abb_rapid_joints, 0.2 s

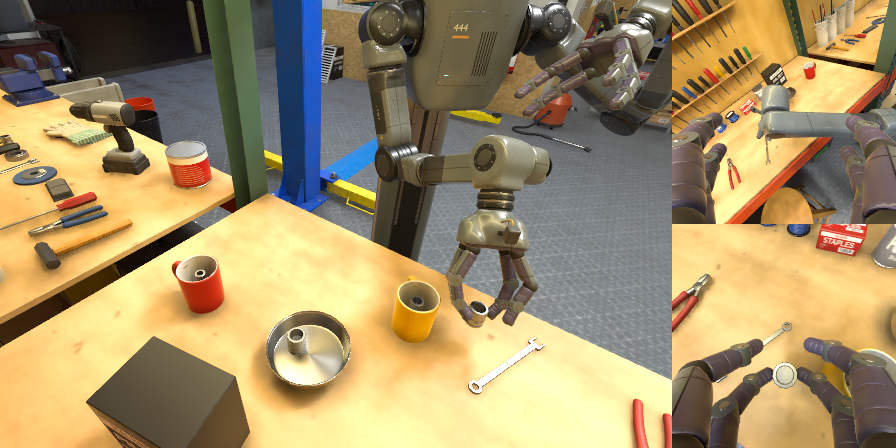R joints 15 -7 -15 102 -20 -88 116, 718 -184 98, 55 -15 -82, -26 -97 0, 50, tips 22 -35 175, 22 34 176, -22 24 179, -22 -23 179. L joints 30 50 -13 131 -91 70 -130, 485 13 397, 35 -79 -51, -91 -15 -39, 151, tips 22 88 176, 22 -88 176, -22 -88 176, -22 88 176. Torso joints 910. Camera 1063 -523 578, -78 15 -60, 16 99 4
T_ROB_R: MoveAbsJ [15.4,-7.0,-15.3,102.2,-19.6,-88.3,116.0], vmax, fine, tool0;
T_ROB_R: g_MoveTo 49.8;
T_ROB_R: Set_thumb [22.1,-34.5,175.5];
T_ROB_R: Set_index [22.1,34.5,175.9];
T_ROB_R: Set_middle [-22.1,24.4,179.3];
T_ROB_R: Set_ring [-22.1,-23.1,179.5];
T_ROB_L: MoveAbsJ [29.7,49.5,-13.2,130.8,-91.4,70.3,-129.5], vmax, fine, tool0;
T_ROB_L: g_MoveTo 151.3;
T_ROB_L: Set_thumb [22.1,87.6,175.9];
T_ROB_L: Set_index [22.1,-87.7,175.8];
T_ROB_L: Set_middle [-22.1,-87.7,175.8];
T_ROB_L: Set_ring [-22.1,87.7,175.8];
Set_torso [909.8];

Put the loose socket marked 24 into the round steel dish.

T_ROB_R: MoveAbsJ [15.9,-6.7,-15.3,102.4,-19.3,-89.0,116.1], vmax, fine, tool0;
T_ROB_R: g_MoveTo 49.6;
T_ROB_R: Set_thumb [22.1,-34.6,175.4];
T_ROB_R: Set_index [22.1,34.6,175.9];
T_ROB_R: Set_middle [-22.1,13.8,176.8];
T_ROB_R: Set_ring [-22.1,-10.8,176.0];
T_ROB_L: MoveAbsJ [29.5,49.5,-13.1,130.8,-91.4,70.2,-129.6], vmax, fine, tool0;
Set_torso [910.6];
